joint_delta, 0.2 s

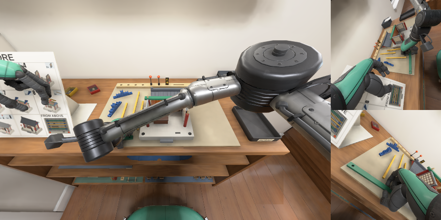R joints 111 -4 -104 106 56 -85 110, 403 162 5, 1 0 -100, 100 10 1, 5, tips 17 33 106, 18 61 108, 7 43 74, -10 40 66, -21 39 59. L joints 145 100 -105 116 114 -83 -28, 413 359 188, 0 0 -100, -64 76 0, 30, tips 15 -25 125, 24 -69 126, 6 -69 125, -10 -40 66, -21 -39 60. Torso joints 153. Base. Head 0 33. Camera 195 0 391, 68 0 -73, 0 -100 0

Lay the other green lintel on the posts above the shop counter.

R499500499499500501500497t500501500i500498500m500500500r500500500l500500500 L500500500500500500500501t500500500i500500500m500500501r500500500l500500500 B500500500 E500500
